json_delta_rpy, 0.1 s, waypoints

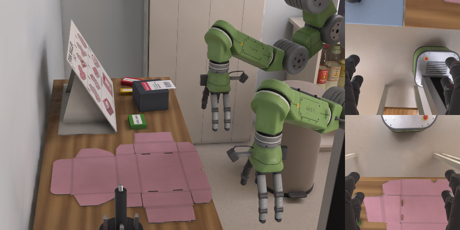R 384 -60 130, 0 0 -100, 0 100 0, 126, tips 18 -74 147, 18 74 147, -18 74 147, -18 -74 147. L 381 377 132, 0 0 -100, 0 -100 0, 126, tips 18 74 147, 18 -74 147, -18 -74 147, -18 74 147. Base. Camera 786 1378 866, -17 -88 -45, -99 17 3

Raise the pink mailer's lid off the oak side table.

{"right": {"position": {"x": 0.1, "y": -1.3, "z": -0.1}, "rotation": {"roll": 0.2, "pitch": -0.1, "yaw": 0.0}}, "left": {"position": {"x": 0.1, "y": -1.3, "z": 0.5}, "rotation": {"roll": 0.2, "pitch": -0.1, "yaw": 0.0}}, "base": {"forward": 16.9, "left": 58.7, "turn_left": -1.9}}
